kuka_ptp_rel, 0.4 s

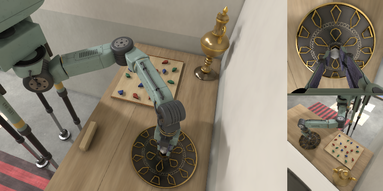R joints -46 98 90 88 -98 -91 41, 789 14 54, 0 0 -100, 99 12 0, 27. Torso joints 602. Base. Camera 862 -341 794, -28 59 -76, 90 43 0

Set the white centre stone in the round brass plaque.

PTP_REL {A1 0.24, A2 -0.45, A3 0.30, A4 -0.05, A5 0.44, A6 0.30, A7 -0.14}
GRIP(0.3)
